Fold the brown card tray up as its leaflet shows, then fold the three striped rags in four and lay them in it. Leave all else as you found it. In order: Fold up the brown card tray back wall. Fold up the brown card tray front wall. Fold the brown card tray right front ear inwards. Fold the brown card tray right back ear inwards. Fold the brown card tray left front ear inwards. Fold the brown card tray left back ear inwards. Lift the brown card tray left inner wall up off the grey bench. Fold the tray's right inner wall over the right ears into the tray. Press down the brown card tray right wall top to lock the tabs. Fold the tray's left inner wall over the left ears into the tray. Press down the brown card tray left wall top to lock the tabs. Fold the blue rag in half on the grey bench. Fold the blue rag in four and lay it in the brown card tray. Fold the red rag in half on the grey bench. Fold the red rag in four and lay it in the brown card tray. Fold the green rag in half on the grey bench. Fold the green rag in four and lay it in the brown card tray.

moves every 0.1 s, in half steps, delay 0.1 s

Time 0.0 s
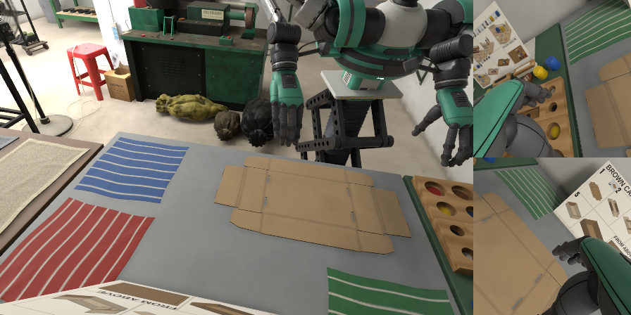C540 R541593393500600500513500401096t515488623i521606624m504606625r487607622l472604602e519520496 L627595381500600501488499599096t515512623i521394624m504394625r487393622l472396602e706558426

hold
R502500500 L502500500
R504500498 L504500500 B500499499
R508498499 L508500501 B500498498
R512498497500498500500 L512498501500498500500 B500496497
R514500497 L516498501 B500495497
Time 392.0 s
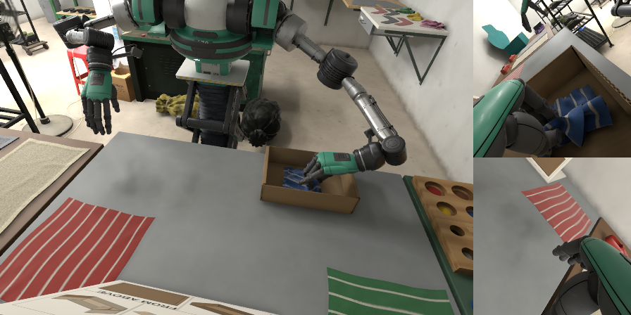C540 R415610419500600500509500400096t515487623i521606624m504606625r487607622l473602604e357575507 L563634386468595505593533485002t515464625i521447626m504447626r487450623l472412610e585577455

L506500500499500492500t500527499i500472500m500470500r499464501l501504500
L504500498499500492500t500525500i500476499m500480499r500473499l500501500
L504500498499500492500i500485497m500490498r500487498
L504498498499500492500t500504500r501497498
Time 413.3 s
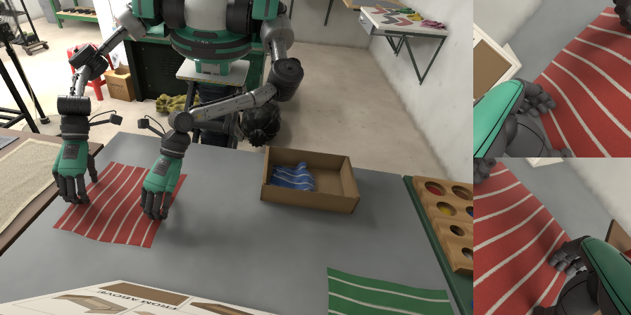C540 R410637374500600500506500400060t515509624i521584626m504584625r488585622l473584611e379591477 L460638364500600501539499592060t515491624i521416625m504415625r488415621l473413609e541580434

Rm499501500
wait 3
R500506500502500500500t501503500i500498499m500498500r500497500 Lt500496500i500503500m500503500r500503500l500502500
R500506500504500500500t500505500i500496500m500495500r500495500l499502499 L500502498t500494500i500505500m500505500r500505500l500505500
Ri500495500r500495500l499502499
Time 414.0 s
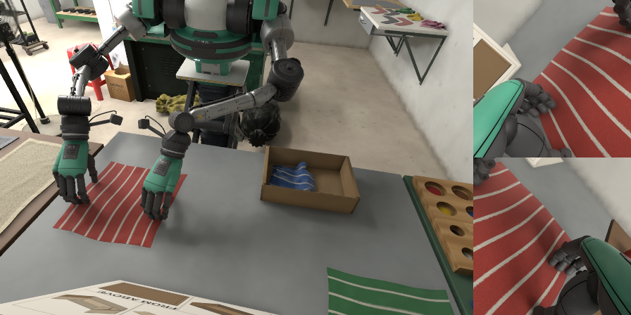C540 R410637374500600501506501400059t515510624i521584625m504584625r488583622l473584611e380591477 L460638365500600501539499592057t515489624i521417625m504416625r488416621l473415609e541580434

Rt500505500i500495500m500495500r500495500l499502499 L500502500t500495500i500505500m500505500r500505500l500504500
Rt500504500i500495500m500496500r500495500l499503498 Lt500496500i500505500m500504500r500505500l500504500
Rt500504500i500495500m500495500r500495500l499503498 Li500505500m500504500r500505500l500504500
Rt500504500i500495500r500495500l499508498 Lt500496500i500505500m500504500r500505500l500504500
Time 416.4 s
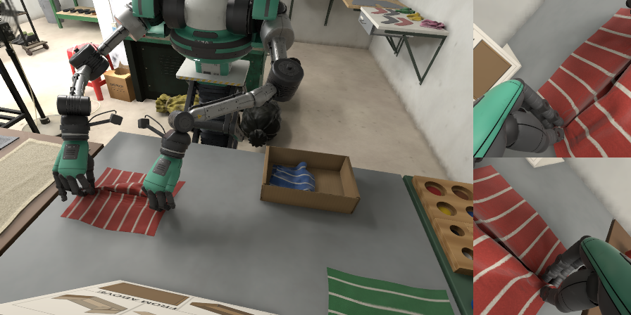C540 R410637374500600501506501400001t515536625i522552626m504553626r488547621l472590609e380591477 L460638365500600501539499592000t515463626i522449626m504447626r488452622l473451610e541580434

Rt500504499i499498499m500499499 Lt500492497i499505498m500503498
Rt501510497i499495498m500497498 Lt501487496i499507498m500503498
Rt501515496i499494498m500497498 Lt501482494i499509496m500504497
Rt501516495i500493497 Li499508497
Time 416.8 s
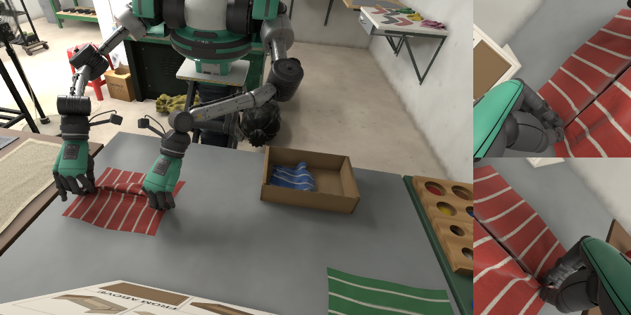C540 R411637374500600502506502400000t515535625i521550625m504551625r488547621l472590609e380591477 L460638365500600501539499592000t515463626i522449626m504448626r488453622l473451610e541580434

hold
Rm501496498 Lt501484495
Ri499492497
R496506500t501516495i498491497m501495498 L502504498t501482494i498510496
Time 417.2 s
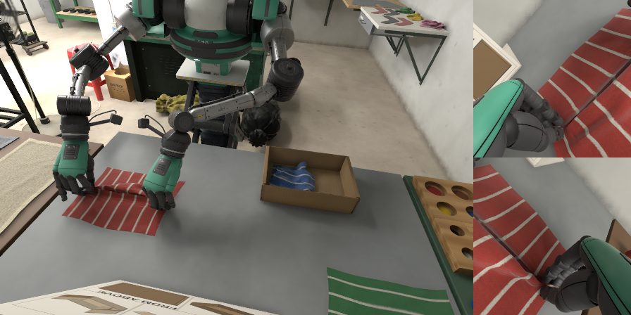C540 R410637374500600502506502400000t515537625i522551626m504551626r488547621l472590609e380591477 L460638365500600501539499592000t515462626i522449626m503448626r488453622l473451610e541580434

R498502500t501518494 L502500498t501481494i498511496m501505498
R498496500i498490496 L502494498t502480493
R498490500 L502490498
R498484500 L500486498
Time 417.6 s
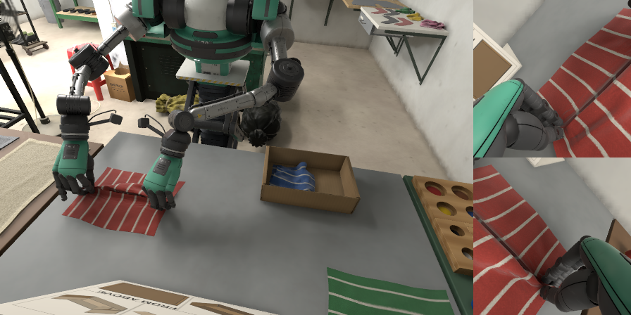C540 R410636374500600502506502400000t515537625i521551626m504551626r488547621l472590609e379590477 L460637365500600501539499592000t515461626i521448626m504448626r488453622l473451610e541579434

R498482502 L500484500
R500484502 L500484500
R500486500 L502484500
R500484500 L502484500
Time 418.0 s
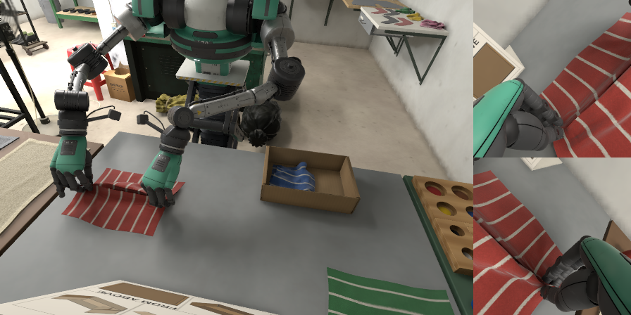C540 R410633374500600502506502400000t515537625i521552626m504551626r488547621l472590609e379589476 L460634364500600501539499592000t515461626i521448626m504448626r488453622l473451610e541578433

R500478500 L500478500
R500472502 L500472500
R500468502 L502468502
R500468500e494482496 L502470502
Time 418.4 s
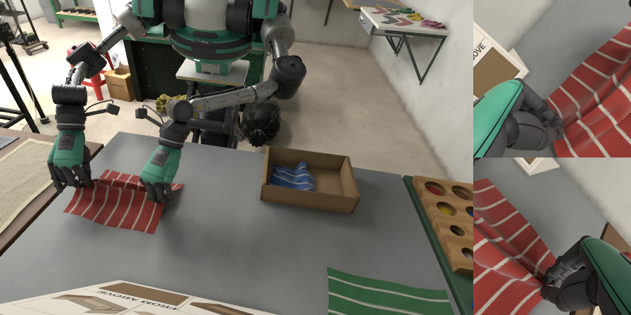C540 R410628374500600502506502400000t515537625i521552626m504551626r488547621l472590609e378588476 L460629364500600501539499592000t515461626i521448626m504448626r488453622l473451610e542576433

R500468500 L502470500
R500470500 L500470500
R500482500 L500482500
L500492500
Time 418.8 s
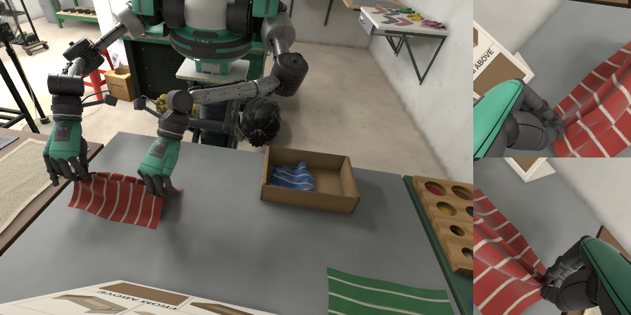C540 R410622374500600502506502400000t515537625i521552626m504551626r488547621l472590609e378585475 L460624364500600501539499592000t515461626i521448626m504448626r488453622l473451610e542575432

hold
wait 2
R500480500496500500500 L502480500496500502500
R500464500492500499500 L502462500492502503500e516484497
R498452500488498501500 L502450500490502503500
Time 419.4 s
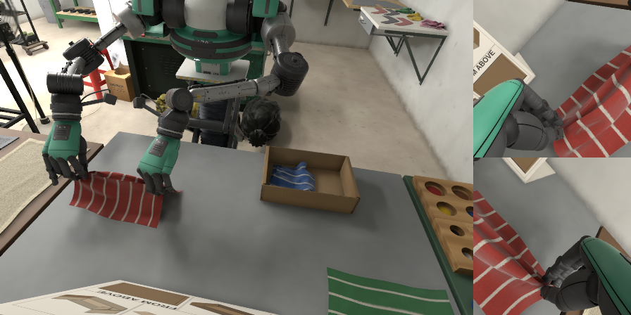C540 R410620373500600500506500400000t515537625i521552626m504551626r488547621l472590609e377585475 L460621364499600499539501592000t515461626i521448626m504448626r488453622l473451610e544573432

R500454500488498499500 L500452500490502503500
R498454498488498499500 L500454500492500503500
R498454496490500499500 L500454498492500505500
R500454496490498499500 L502454498490502505500
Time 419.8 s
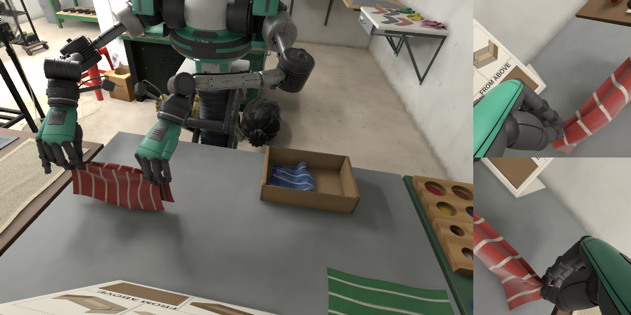C540 R410611373500600492507492401000t515537625i521552626m504552626r488547621l472590609e375583477 L460612364497600493539508592000t515461626i521448626m504448626r488453622l473451610e546570432

R500456498490498499500 L502456500490502503500
R500472500 L500470500
R498490500496500500500
hold
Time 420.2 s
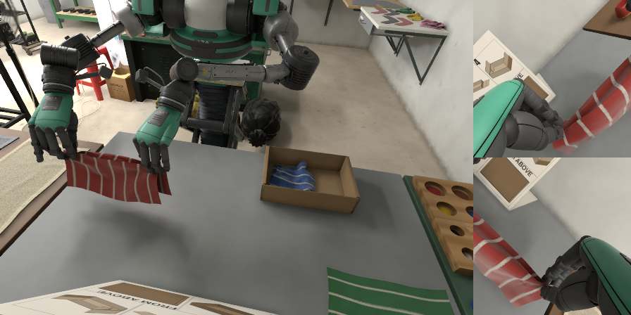C540 R410604372501599486508486401000t515537625i521552626m504552626r488547621l472590609e374582477 L460604363495599487540514591000t515461626i521448626m504448626r488453622l473451610e548569432

hold
hold
hold
hold
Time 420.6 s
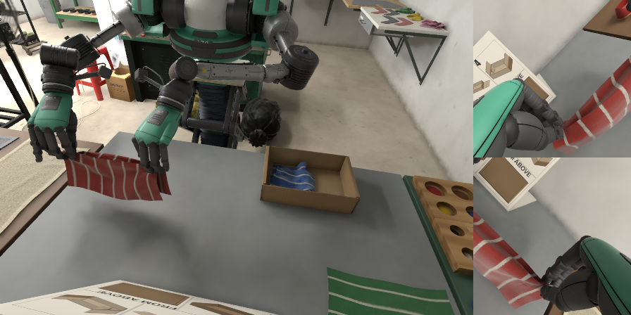C540 R410604372501599486508486401000t515537625i521552626m504552626r488547621l472590609e374582477 L460605363495599487540514591000t515461626i521448626m504448626r488453622l473451610e548569432

hold
hold
hold
hold
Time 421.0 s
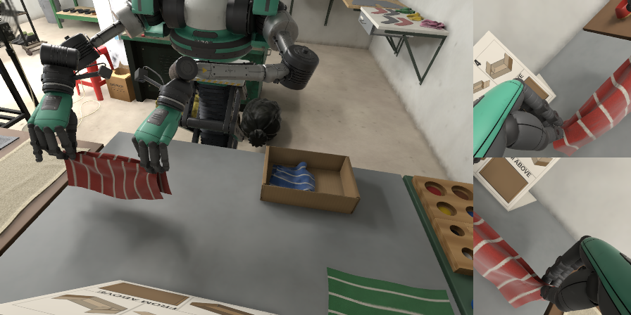C540 R410604372501599486508486401000t515537625i521552626m504552626r488547621l472590609e374582477 L460605363495599488540514591000t515461626i521448626m504448626r488453622l473451610e548569432

hold
hold
hold
hold
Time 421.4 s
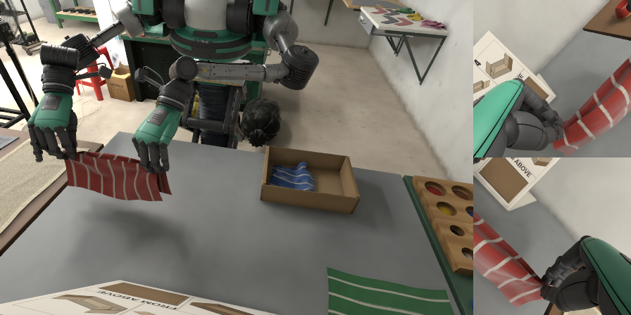C540 R410604372501599486508486401000t515537625i521552626m504552626r488547621l472590609e374582477 L460605363495599487540514591000t515461626i521448626m504448626r488453622l473451610e548569432

hold
hold
hold
hold
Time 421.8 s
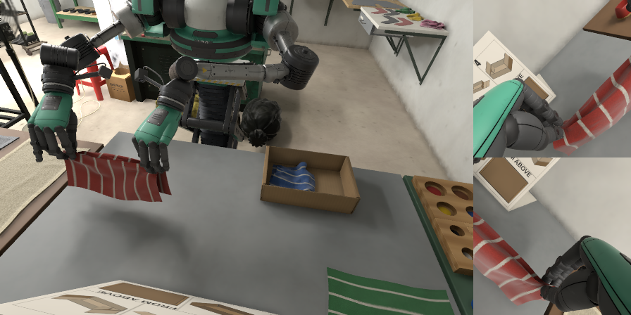C540 R410604372501599486508486401000t515537625i521552626m504552626r488547621l472590609e374582477 L460605363495599488540514591000t515461626i521448626m504448626r488453622l473451610e548569432

hold
hold
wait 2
R502512506496500500500 L502512506496500502500
R501524512492500499500 L503526510492500503500
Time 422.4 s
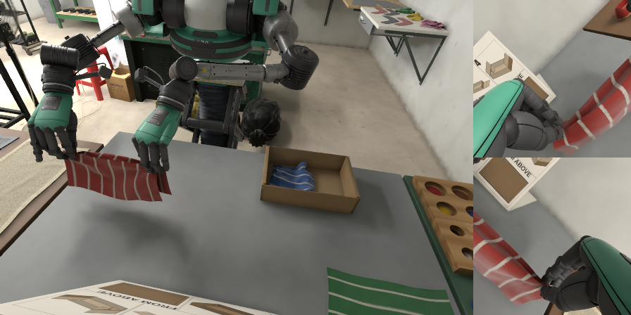C540 R410605372501599485507485401000t515537625i521552626m504552626r488547621l472590609e374583478 L460605363494599487540515591000t515461626i521448626m504448626r488453622l473451610e548569432

R503534514492500499500 L503536514492500505500
R503530514490500499500 L503532514492500505500e522516507
R503526518492500499500 L505528518492500503500
R503520522492500499500 L505520522492500501500
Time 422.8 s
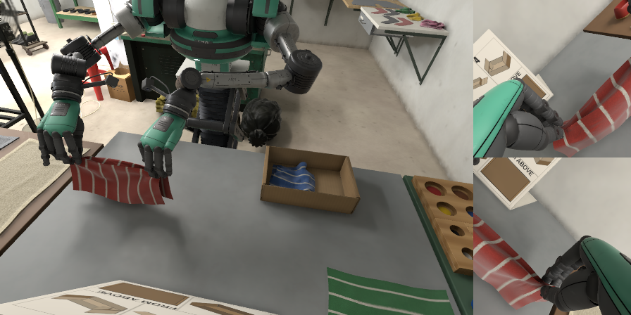C540 R411611375501598479507479403000t515537625i521552626m504552626r488547621l472590609e371587483 L461612366491598481539521589000t515461626i521448626m504448626r488453622l473451610e553573434

R502516524494500500500 L504516524494500502500
R504516526494500498500 L506516524494500504500
R504516526494500498500 L506518526
R504516526494500500500 L506516526494500502500
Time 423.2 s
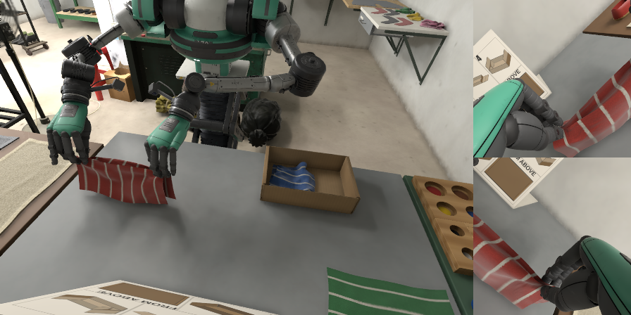C540 R411614380502597474507474404000t515537625i521552626m504552626r488547621l472590609e369588489 L461615371489597476539526588000t515461626i521448626m504448626r488453622l473451610e556576436

R506520530494500500500e486500533 L504520528494500502500
R506524532494498500500 L504522532494500504500
R506526534494498500500 L506524534494500504500
R506526534494500500500 L508526535494500502500
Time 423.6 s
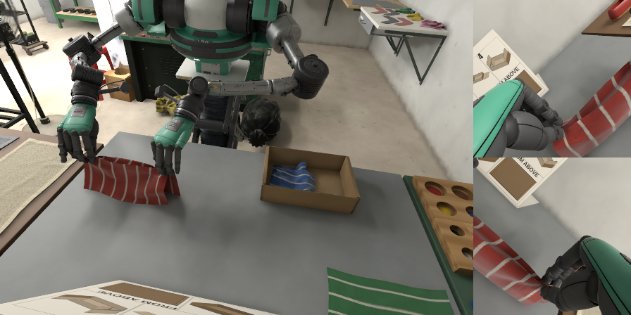C540 R412619386502595470508470405000t515537625i521552626m504552626r488547621l472590609e366589496 L462620377487595472538531587000t515461626i521448626m504448626r488453622l473451610e560579439

R506524534494500500500 L506524532494500502500
R506524532494500500500 L506524532496500502500
R506524532494500498500 L506524530496500502500
R506522530 L506522528496500502500
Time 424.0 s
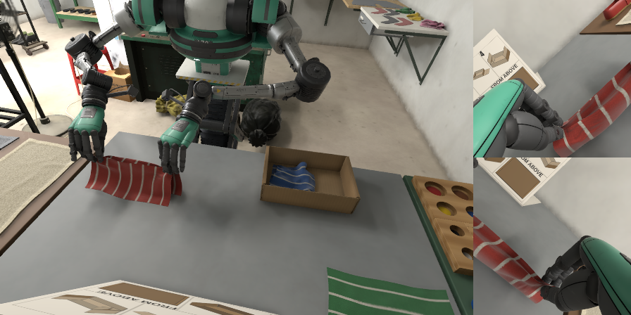C540 R414623392503594466507465406000t515537625i521552626m504552626r488547621l472590609e364590503 L464625384486594469538534586000t515461626i521448626m504448626r488453622l473451610e563583442

R504522528498500500500 L504522528e511510509
R504522526498500500500 L504520528498500502500t502481493e511508509
R504522528496500500500 L504522526498500502500
R504520528 L506520528498500502500
